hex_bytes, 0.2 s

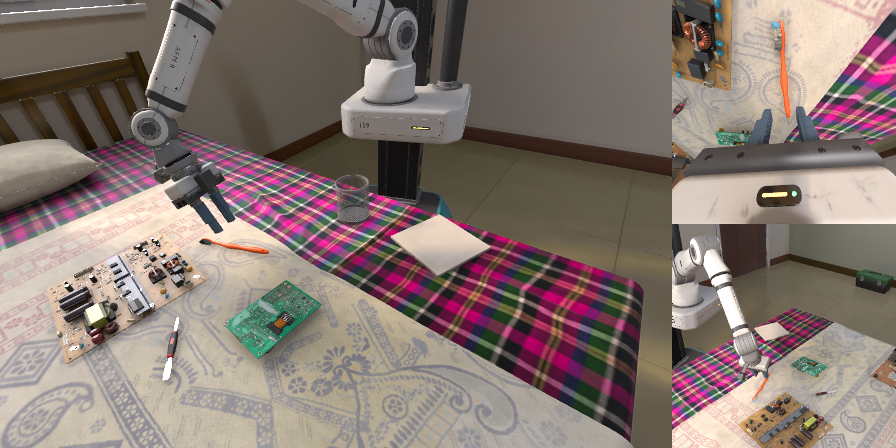R -281 376 548, 38 91 -18, 33 5 94, 34. Camera 455, -5 59 81, 100 8 0

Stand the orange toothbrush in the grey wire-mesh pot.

8DD82C83478F7B2832B01
